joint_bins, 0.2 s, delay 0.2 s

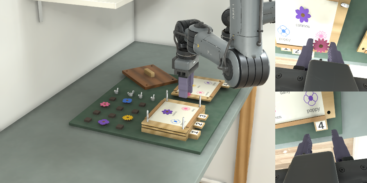R joints -45 -4 7 124 -11 -78 2, 168 -261 93, 0 0 -100, 0 -100 0, 44. L joints -11 13 -48 110 6 -93 42, 236 29 110, 0 0 -100, -4 -100 0, 34. Torso joints 741. Base. Camera -207 1351 737, 39 -83 -41, -91 -42 -1

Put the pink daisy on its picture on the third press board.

128 128 128 128 128 128 128 120 128 128 128 128 128 128 128 88 128 128 128 128
